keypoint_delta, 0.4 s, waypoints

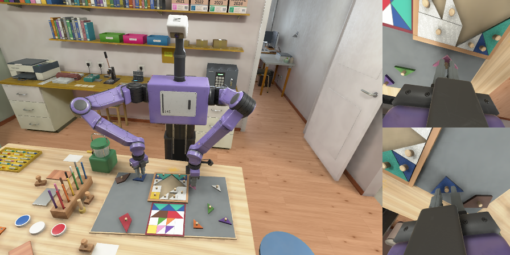R -266 857 896, 0 100 0, -72 0 -70, 23. L 46 837 814, 0 100 0, -6 0 100, 10. Base. Camera 907, 2 51 86, 100 -4 0

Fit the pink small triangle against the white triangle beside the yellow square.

R500499499500501500500501500 L392499472515500492485500508 B500500500
